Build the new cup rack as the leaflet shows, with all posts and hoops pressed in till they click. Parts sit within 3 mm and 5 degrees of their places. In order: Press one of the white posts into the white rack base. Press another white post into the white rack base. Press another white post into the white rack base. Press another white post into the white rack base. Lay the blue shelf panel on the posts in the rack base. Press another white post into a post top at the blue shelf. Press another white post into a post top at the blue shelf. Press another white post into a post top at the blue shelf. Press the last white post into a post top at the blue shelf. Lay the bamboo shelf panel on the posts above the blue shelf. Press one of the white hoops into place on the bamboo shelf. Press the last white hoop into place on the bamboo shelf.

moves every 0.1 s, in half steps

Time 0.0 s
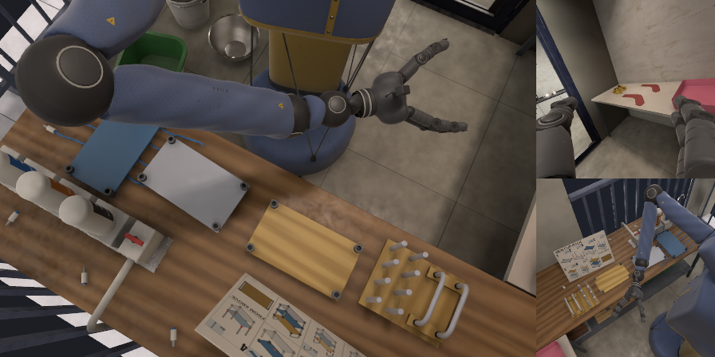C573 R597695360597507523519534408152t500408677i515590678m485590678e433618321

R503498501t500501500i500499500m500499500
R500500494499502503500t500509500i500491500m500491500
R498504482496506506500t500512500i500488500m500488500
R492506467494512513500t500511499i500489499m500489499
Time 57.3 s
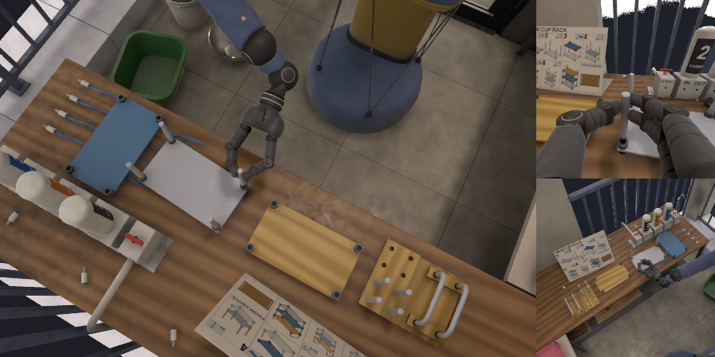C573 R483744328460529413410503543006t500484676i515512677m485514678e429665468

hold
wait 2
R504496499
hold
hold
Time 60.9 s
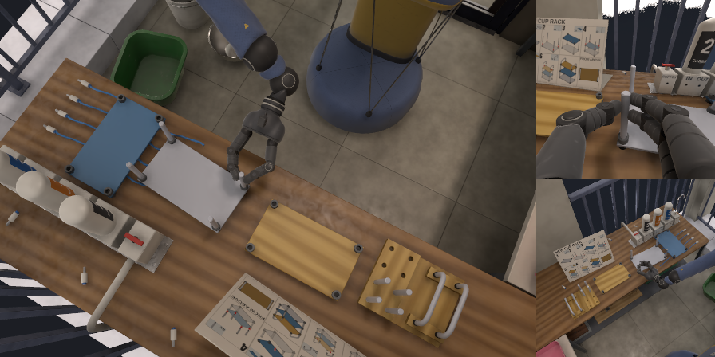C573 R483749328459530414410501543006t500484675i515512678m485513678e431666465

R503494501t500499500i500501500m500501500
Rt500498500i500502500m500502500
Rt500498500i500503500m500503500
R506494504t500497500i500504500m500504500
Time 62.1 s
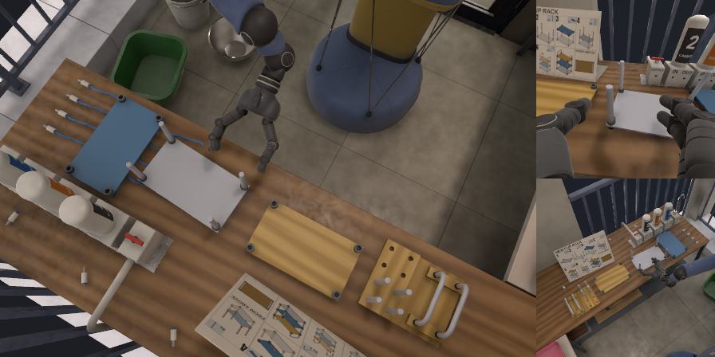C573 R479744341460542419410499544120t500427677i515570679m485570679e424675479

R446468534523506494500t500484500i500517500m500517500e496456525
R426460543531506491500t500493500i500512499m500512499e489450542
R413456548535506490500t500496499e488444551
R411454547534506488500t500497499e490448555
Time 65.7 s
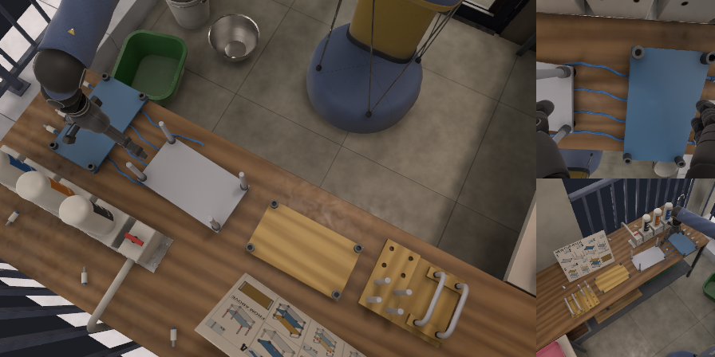C573 R388759358500600500413500548152t500382657i515617662m485617662e439650455

hold
Ri500501499
R499490504t500508508i500491505m500491506
R492476513t500503502i500498501m500498501e509486488
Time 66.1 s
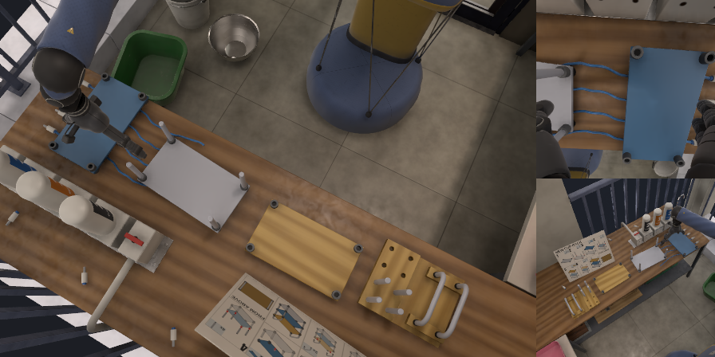C573 R388758359500600500413500548152t500385660i515614663m485614663e439649455

R481460524500506500500t500511507i500492505m500491505e506474500
R473446533499514503500t500505504i500496502m500497501
R473450533497534503500t500501502i500496502m500496502
R483466523493558505500t500499501i500496503m500497503
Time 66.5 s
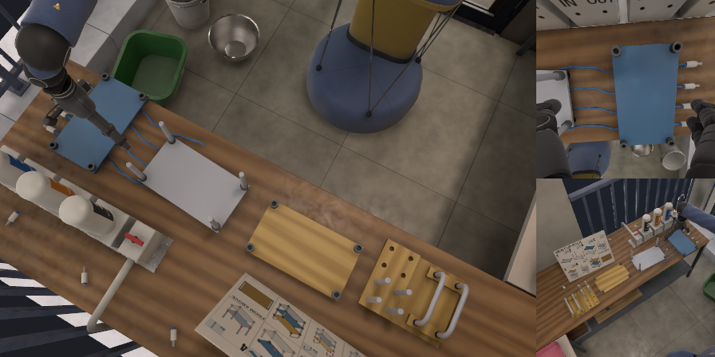C573 R382748365498600498423499564152t500389664i515609665m485609665e437643461

R489480517491574505500t500501500i500498501m500498501
R493482515491578503500t500514508i500488507m500488506
R493482515488578502500t500502502i500499501m500499501
R492482518486580503500t500506504i500495503m500494504
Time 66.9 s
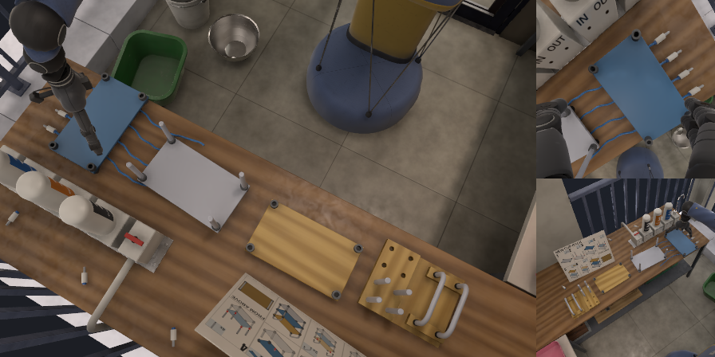C573 R379745368492599493472504596152t500395668i515603669m485604669e432644471

R490486520485580501500t500515507i500487506m500487506
R490490520485578499500t500497498i500503498m500503498
R490498520484578497500m500508496e482520538
R492504518482578498500e486508537
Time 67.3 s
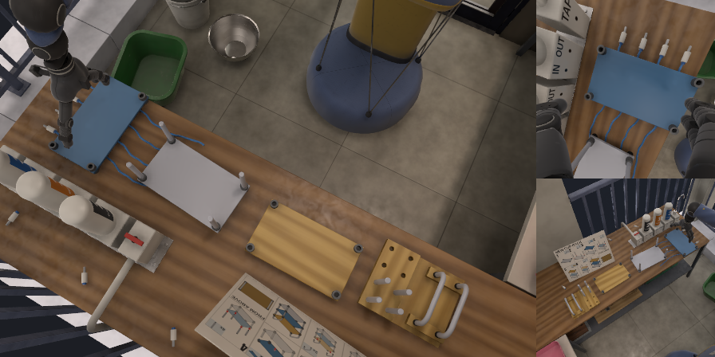C573 R376745372487598488531516594152t500394667i515604669m485605669e427647482

R495510517485578495500e492506518
R498512513492576488500e500510494
R497518510497576484500e508508469
R496520508498578484500e509516465
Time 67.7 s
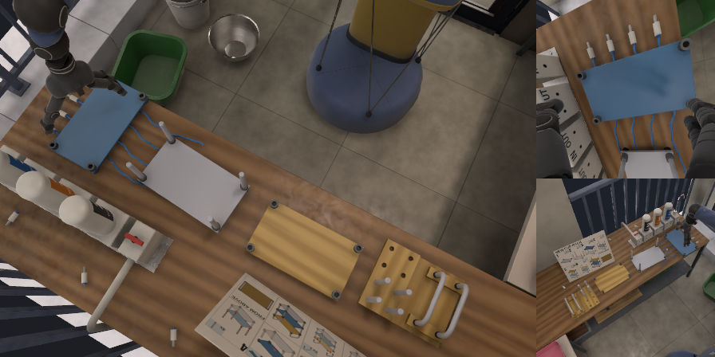C573 R375749374488599490578516560152t500392666i515606668m485606668e426648484

R498518507499578485500e508522468
R499518509499578485500e509516461
R500518506502578487500e514512457
R501518504502578487500e515512452
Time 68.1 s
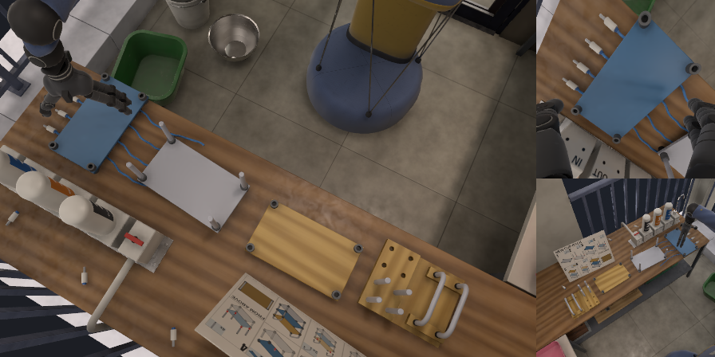C573 R375753376494600495600506505152t500392666i515606668m485607668e428650478

R501520502502574489500e515518452
R501518502505570490500e518520449
R503516501506560494500e519518451
R502508499503544497500e513516464
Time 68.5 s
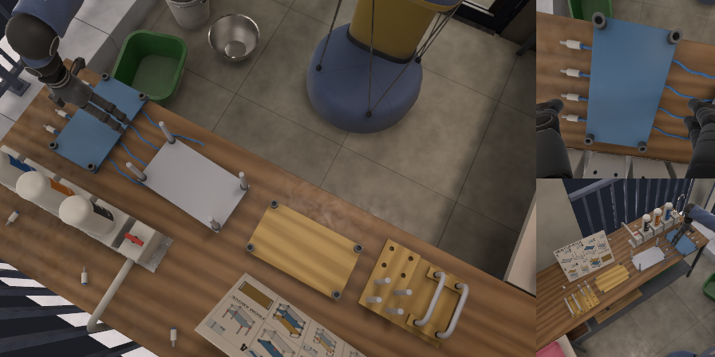C573 R374758376499600500591500458152t500392666i515606668m485607668e431652470

R503502501501526497500
hold
hold
hold
hold
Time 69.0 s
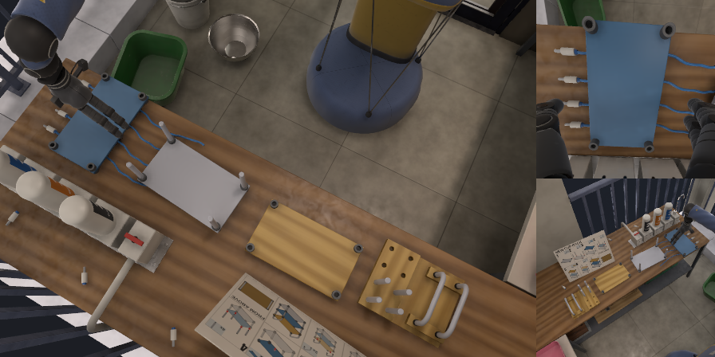C573 R374758376500600500587500451152t500392666i515606668m485607668e431652469

R503510501501500502500t500503502i500498502m500495503
R501526504t500503503i500497503m500495504
R501538504503500501500t500503503i500496503m500495504
R501542504t500504503i500495504m500495503
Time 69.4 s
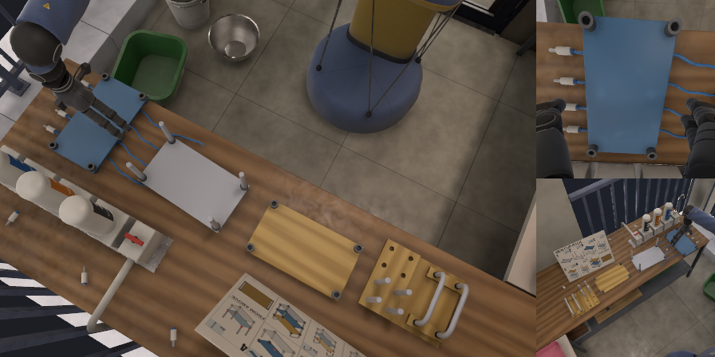C573 R374764376500600501587501451152t500395668i515604670m485602671e431655468

R501540502t500506504i500495504m500494504
R498530505501500502500t500506504i500495504m500494504
R496520506t500505503i500493504
R496510506501500504500t500505503i500492504m500494503
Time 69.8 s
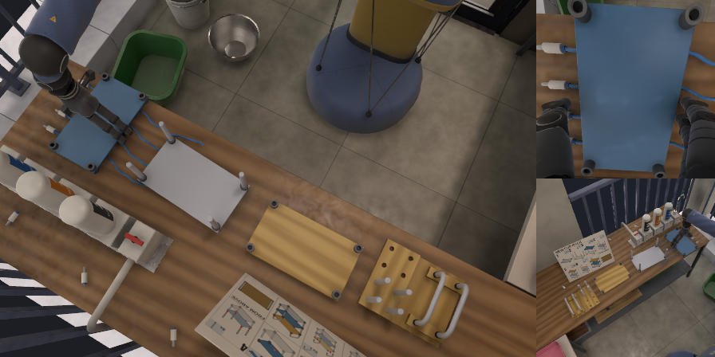C573 R373772377499600502587502451152t500401673i515598675m485596675e431660467

R497502503t500504503i500492504m500498501
Rt500504502i500498501
Rt500504502
Rt500505501
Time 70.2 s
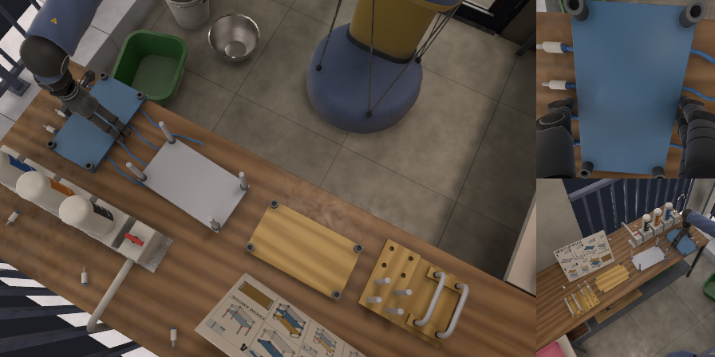C573 R372772377498600502587503451152t500406676i515594676m485595676e431660466

hold
Rt500503500
hold
Rt500505500
Rt500503502i500495502m500496502
Rt500512504i500488504m500489504
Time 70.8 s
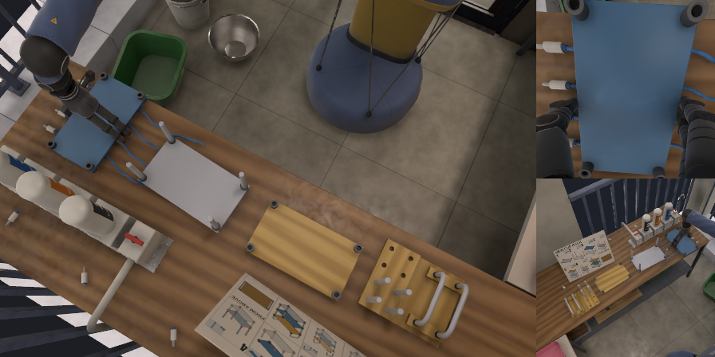C573 R372772377498600502587503451152t500412676i515594676m485595676e431660467

Rt500520506i500481506m500481506
Rt500524506i500481506m500481506
Rt500527505i500480507m500481507
hold
